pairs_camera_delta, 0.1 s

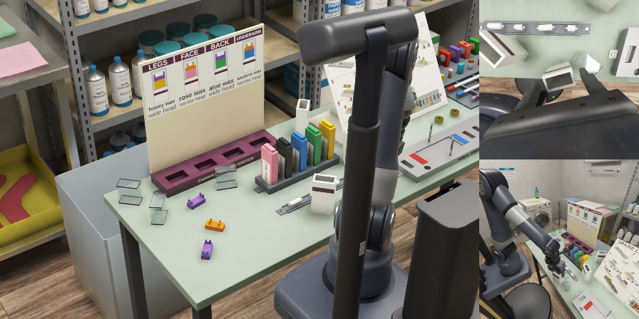R 352 26 1880, -12 73 67, 61 -48 64, 80. Base. Camera 1245, -2 -81 -59

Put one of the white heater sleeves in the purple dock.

position x=+0 y=+14 z=+10 rotation rx=+0.0 ry=+0.0 rz=-0.1 grip=-17 | base forward=+0 left=+0 turn_left=+0.0
